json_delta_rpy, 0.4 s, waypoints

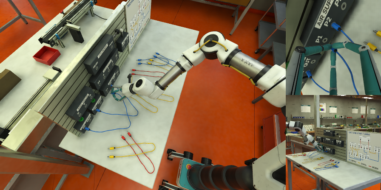R 788 -253 85, 71 -4 -70, -70 3 -72, 7, tips 0 -11 200, 9 -2 196, -9 5 197. Base. Camera 471 135 899, 14 -47 -87, -95 -32 2

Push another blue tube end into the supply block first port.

{"arm": {"position": {"x": 3.0, "y": 0.3, "z": -0.9}, "rotation": {"roll": 0.2, "pitch": -3.2, "yaw": -0.5}, "grip": 0.03, "thumb": {"thumb_x": 0.0, "thumb_y": 6.8, "thumb_z": -2.1}, "index": {"index_x": -20.2, "index_y": -2.5, "index_z": -7.8}, "middle": {"middle_x": 19.5, "middle_y": -9.7, "middle_z": -9.2}}, "base": {"forward": -0.1, "left": -0.2, "turn_left": 0.0}}
